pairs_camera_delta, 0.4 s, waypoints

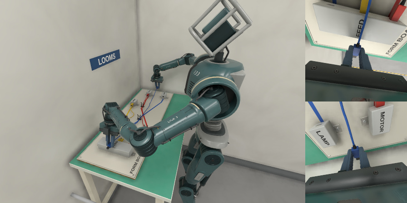R 52 -149 1426, 8 72 69, -94 -18 29, 17. L -233 234 773, -11 96 27, 94 19 -29, 17. Base. Camera 694, 1 -86 -51

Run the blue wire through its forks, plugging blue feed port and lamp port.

R: position x=+11 y=+46 z=-49 rotation rx=-0.4 ry=-0.6 rz=+0.0 grip=-17 | L: position x=-16 y=-20 z=+66 rotation rx=+0.0 ry=-0.5 rz=-0.2 grip=-17 | base forward=+0 left=+0 turn_left=+0.0
